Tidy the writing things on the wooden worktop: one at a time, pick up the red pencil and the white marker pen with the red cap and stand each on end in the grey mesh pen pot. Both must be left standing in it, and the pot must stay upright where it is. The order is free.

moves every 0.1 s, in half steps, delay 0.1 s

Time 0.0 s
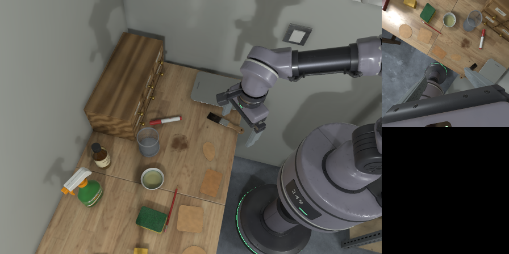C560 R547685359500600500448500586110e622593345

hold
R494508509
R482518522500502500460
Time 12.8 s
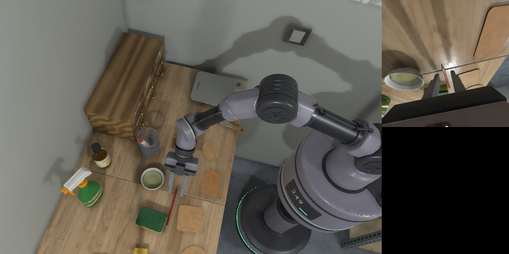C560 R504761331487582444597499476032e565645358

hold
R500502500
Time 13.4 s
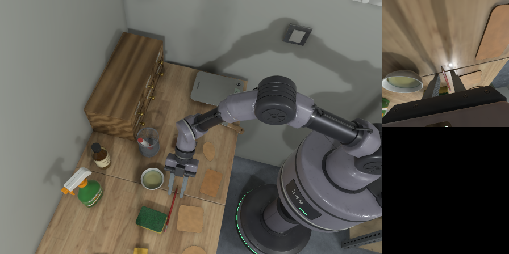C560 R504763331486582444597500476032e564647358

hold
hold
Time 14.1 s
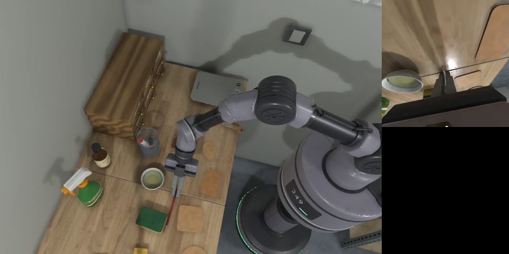C560 R504762331486582444597500476006e564646358

R505428503
R509406506
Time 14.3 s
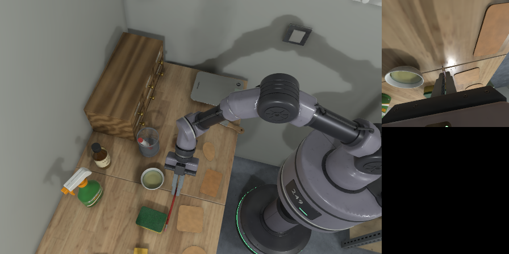C560 R504758331486582444597500476006e566643358

R510398510
R511398514
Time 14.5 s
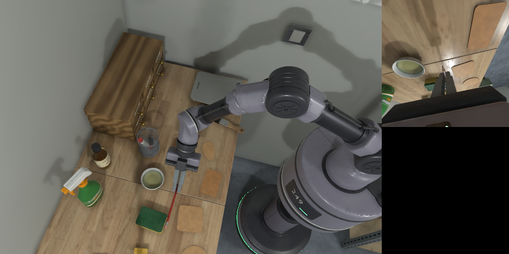C560 R505748332486582444597501476006e569635357

R512398518502498498500
R514398520504498497500
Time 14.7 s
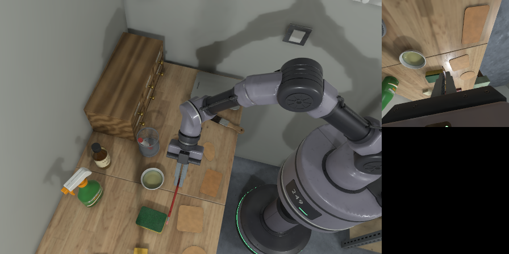C560 R506736333486582444597501476006e574628357

R511400522508496498500
R507402525514494499500
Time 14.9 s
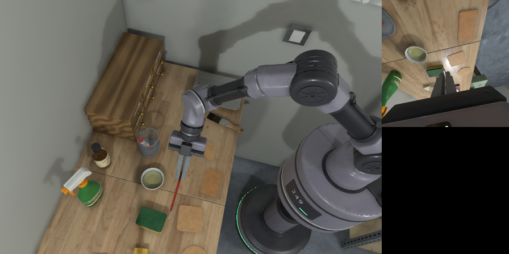C560 R508725336486583446597501476006e579621357

R503402528522492498500
R502400528526492499500
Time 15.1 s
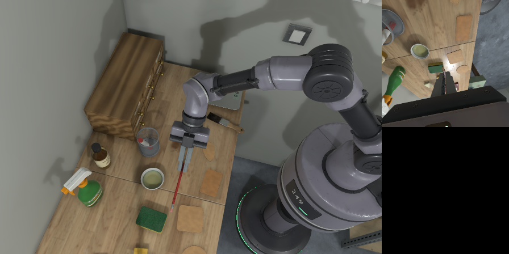C560 R508714339487585450598502478006e584615356

R502402528528492498500
R500402533530490498500
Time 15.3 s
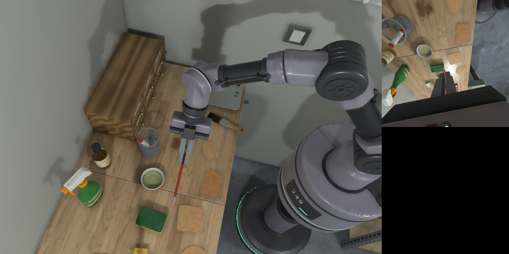C560 R509703342488590458598504481006e588611353

R497404535532490498500
R493406536534490497500
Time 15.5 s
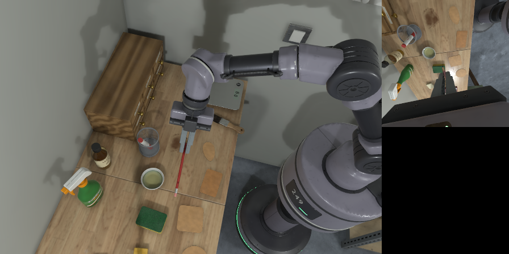C560 R509692345490594468599506485006e591608351

R489412537536490499500
R487422537536490499500
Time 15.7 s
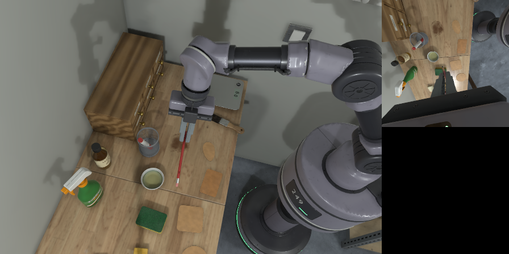C560 R508681349491598480599507490006e592607349

R483432538536490499500
R479442539536490499500
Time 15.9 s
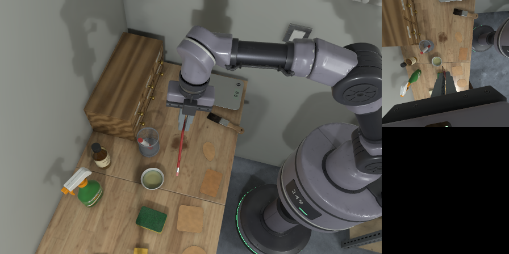C560 R507672353492599493600508495006e591608348

R474456536536490499500
R470466534538490499500
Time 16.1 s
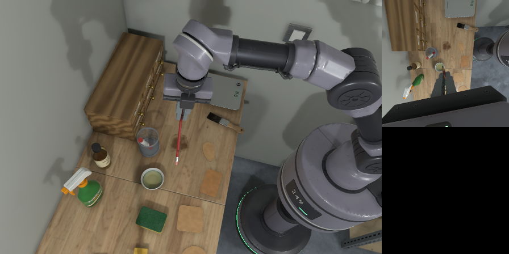C560 R505666358492600506600508500006e588610346

R463476532538490499500
R459488531537490501500
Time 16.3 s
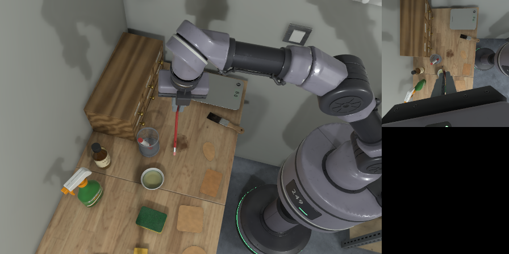C560 R502662361493598519600507505006e584614344

R457502529537490501500
R454510527537490501500
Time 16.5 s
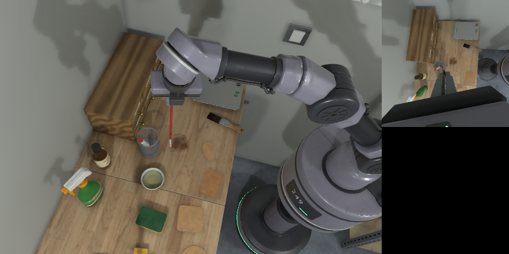C560 R498660365492595532599505509006e580618342

R448522525537490501500
R445534521539488500500
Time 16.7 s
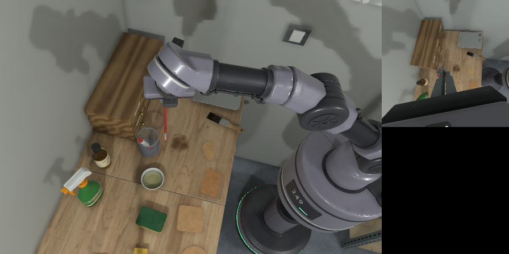C560 R493661368491590544599504513006e576623339

R445548519539488500500
R444558517537490501500
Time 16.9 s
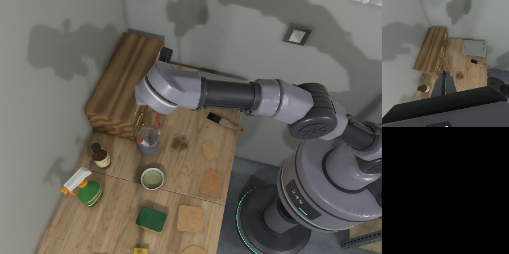C560 R487665370489583555598501518006e572628337

R443570513535490501500
R445582511535488499500
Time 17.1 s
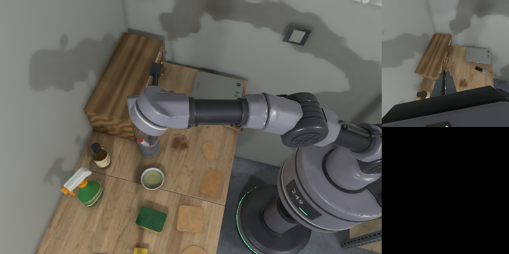C560 R482671373487574566598498521006e568634334

R451588510531488500500
R459590510525490501500
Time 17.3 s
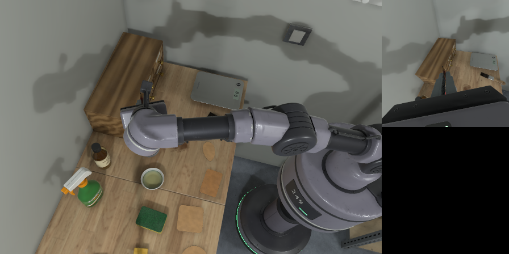C560 R476680374485566574597494524006e565641332

R470576512516494501500
R480556512
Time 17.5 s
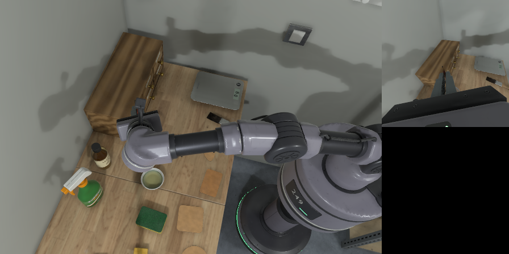C560 R472690375483558579596492527006e562647331

R491530508502498502500
hold
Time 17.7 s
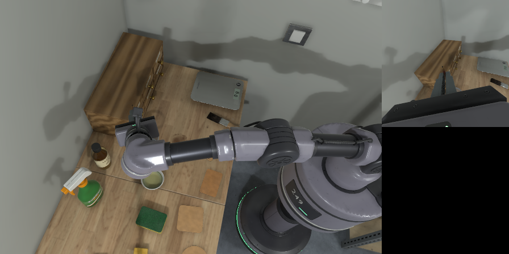C560 R469696377482556581596491527006e561653331

R500500500
hold
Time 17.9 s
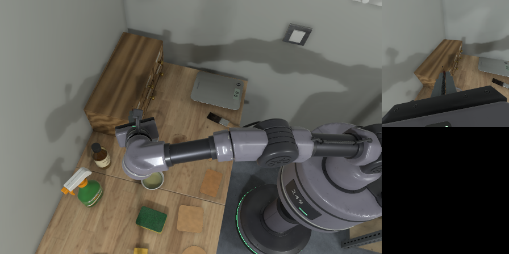C560 R469697377481555581596492528006e561653331

hold
R502516500
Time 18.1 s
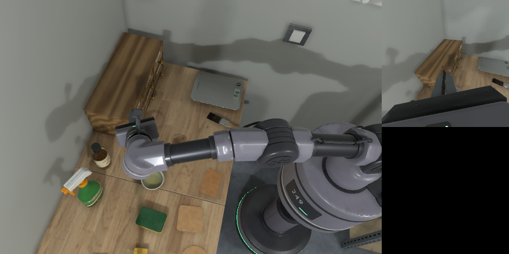C560 R469697377481555581596492528006e561653331

R504534497
R502552498
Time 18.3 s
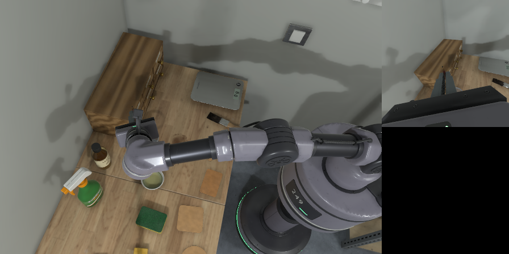C560 R469699377481555581596492528006e561653331

R502564502
R505570503
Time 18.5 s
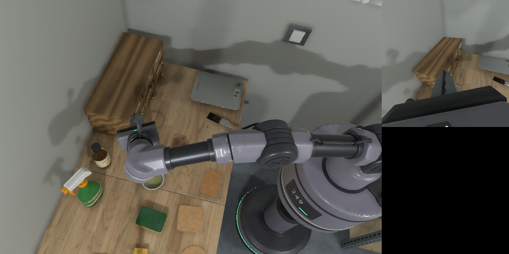C560 R469704377481555581596492528006e560654331

R505570503
R504564501
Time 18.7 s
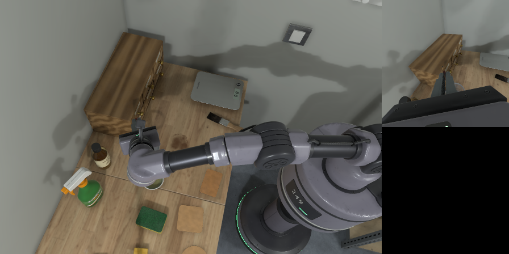C560 R470712377481555581596491528006e560657331

R504560501
R502548502
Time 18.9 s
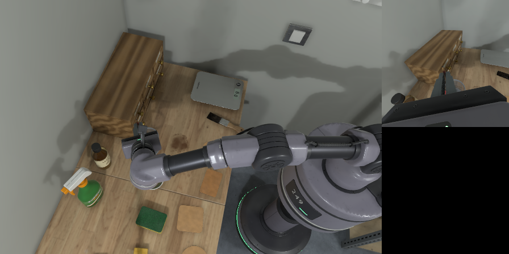C560 R470719377481555581596491528006e559659331

R502538502
R502526502
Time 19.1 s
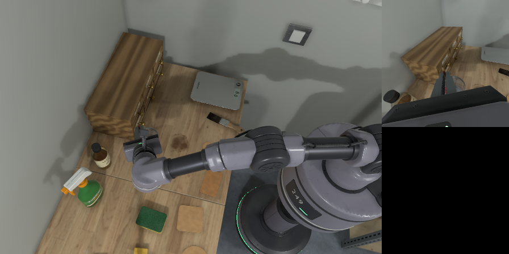C560 R471725378481555581596492528006e559662331

R502516502500500500521
hold
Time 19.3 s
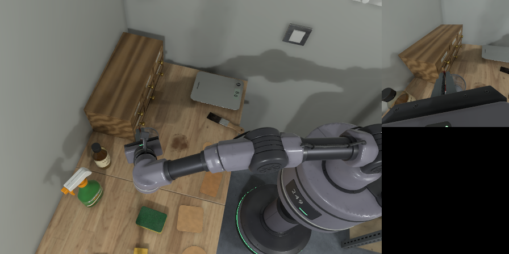C560 R471728378481555581596492528006e558663331

hold
R500500500
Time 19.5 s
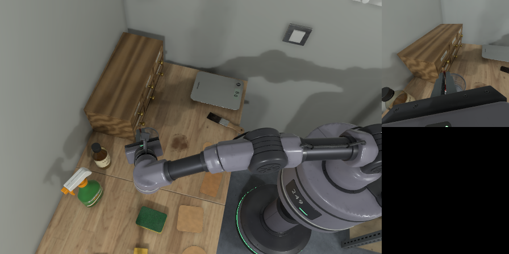C560 R471729378481555581596492528016e558664331

hold
hold
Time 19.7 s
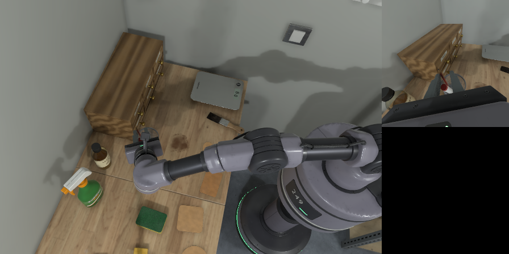C560 R471729378481555581596492528027e558664331

hold
R500482490
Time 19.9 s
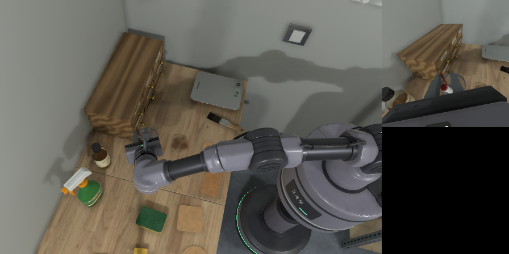C560 R471729378481555581596492528027e558664331

R502460479500500500540
R506440466500500500540
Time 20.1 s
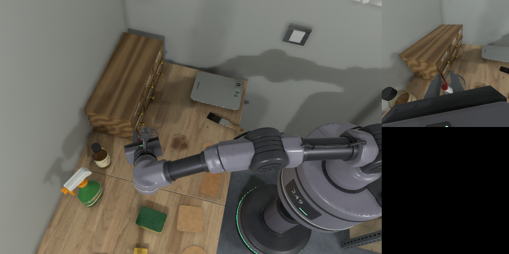C560 R471726376481555581596492528027e558663330

R508426456500500500540
R510424449500500500540
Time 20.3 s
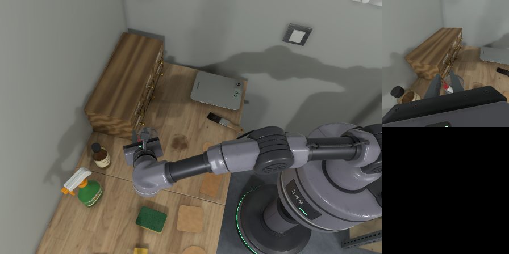C560 R472719372481555581596492528028e560658329

R510432449500502500540
R508448458500502498521
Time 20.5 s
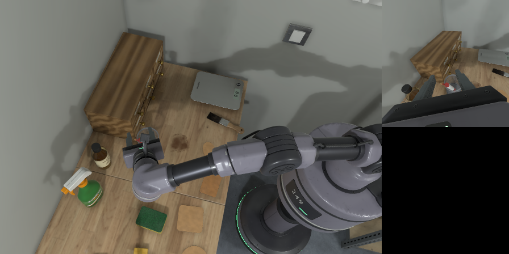C560 R473711366480555581596492528067e561653326

R506468470
R503484485
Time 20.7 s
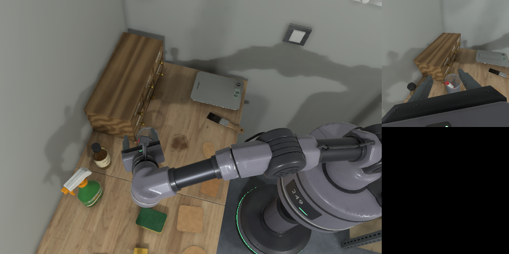C560 R474706362481555581596491528080e562651324

hold
hold
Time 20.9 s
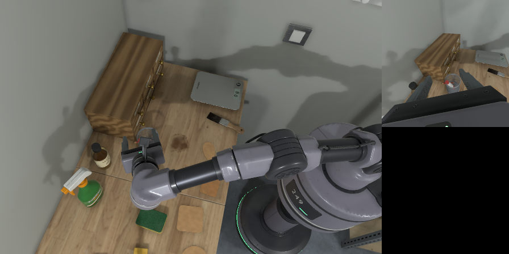C560 R474704361481555581596491528080e563651323

hold
hold
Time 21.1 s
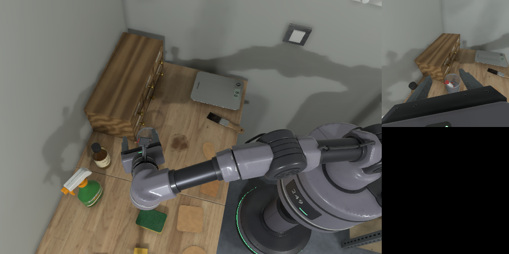C560 R474704361482555581596491528080e563651323

hold
hold
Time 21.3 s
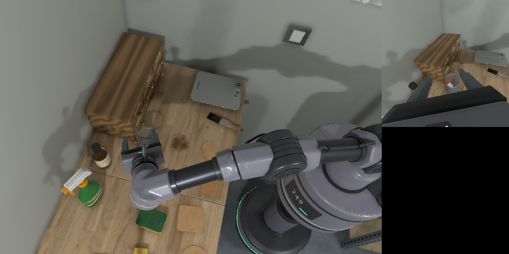C560 R474704361482555581596491528080e563651323

hold
hold
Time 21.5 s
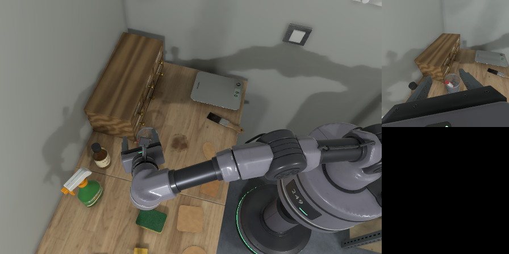C560 R474704361482555581596491528080e563651323

hold
hold
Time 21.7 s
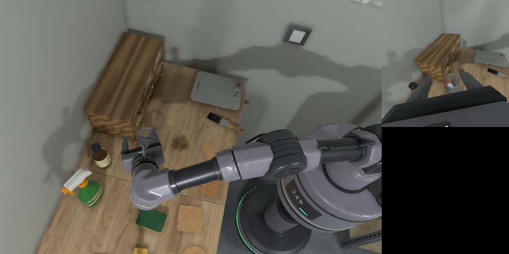C560 R474704361482555581596491528080e563651323

done
